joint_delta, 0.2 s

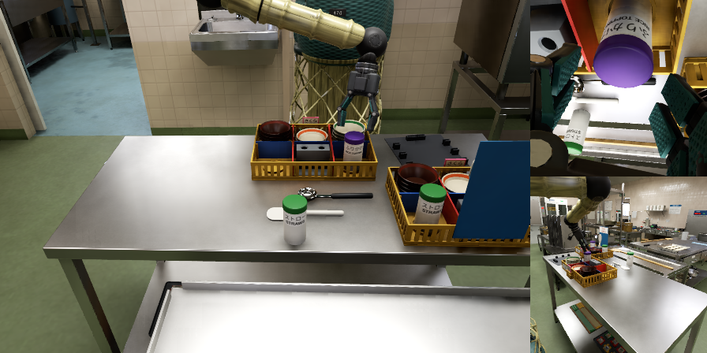R joints 95 16 71 113 -117 -82 115, 664 101 154, 43 -10 -90, 23 97 0, 74. Torso joints 752. Base. Camera 1756 103 697, -80 -21 -56, -22 97 -4

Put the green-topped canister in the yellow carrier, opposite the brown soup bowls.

R511521505484508522440503 T503 B500500500
